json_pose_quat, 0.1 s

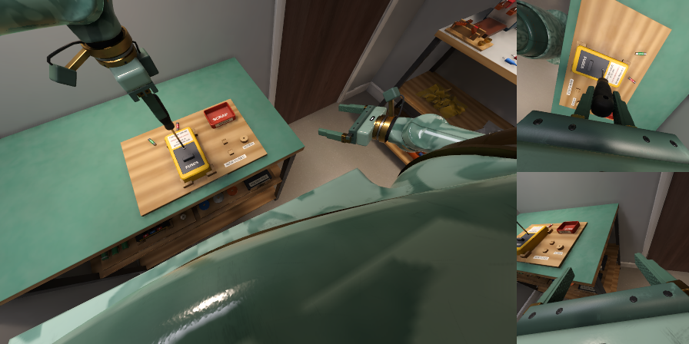R 350 -391 118, 82 35 -44, 40 -91 2, 110. L 501 58 227, 0 0 -100, 98 20 0, 32. Camera 125 -26 536, 37 -18 -91, -44 -90 0
{"right": {"position": [0.350, -0.391, 0.118], "rotation": [0.101, -0.829, -0.180, -0.519], "gripper": 0.110}, "left": {"position": [0.501, 0.058, 0.227], "rotation": [0.000, 0.634, 0.773, 0.001], "gripper": 0.032}}

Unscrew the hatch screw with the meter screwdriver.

{"right": {"rotation": [0.100, -0.830, -0.179, -0.519]}, "left": {"position": [0.502, 0.058, 0.224], "rotation": [0.000, 0.428, 0.904, 0.001], "gripper": 0.023}}
